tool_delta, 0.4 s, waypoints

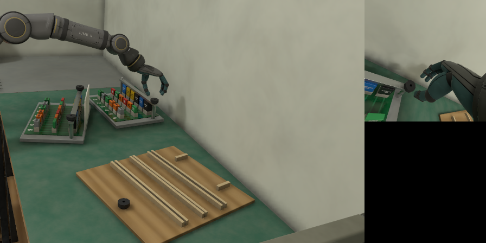R -47 465 1325, 17 98 9, 97 -18 14, 34, tips 12 16 104, 21 62 105, 4 64 106. Base. Camera 590, 4 39 92, 99 -11 0

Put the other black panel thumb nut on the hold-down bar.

R343465494500501482502t500499500i499502500m501500500 B500500500
